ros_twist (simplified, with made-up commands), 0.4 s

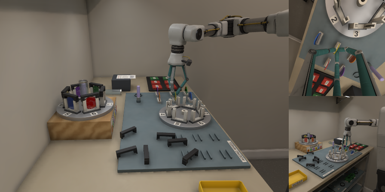R 510 -360 61, 0 -1 -100, 100 3 0, 4, tips 0 -10 200, 7 4 200, -5 4 200. Base. Camera 679 570 414, -2 -93 -37, -100 2 0

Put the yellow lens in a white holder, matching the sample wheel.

twist: {linear: {x: 0.000, y: -0.001, z: 0.044}, angular: {x: 0.00, y: 0.00, z: 0.00}}
gripper: {position: 0.028}
thumb: {thumb_x: 0.000, thumb_y: 0.050, thumb_z: -0.021}
index: {index_x: -0.061, index_y: -0.037, index_z: -0.033}
middle: {middle_x: 0.060, middle_y: -0.034, middle_z: -0.035}
cmd_vel: {linear: {x: 0.000, y: 0.000}, angular: {z: 0.000}}
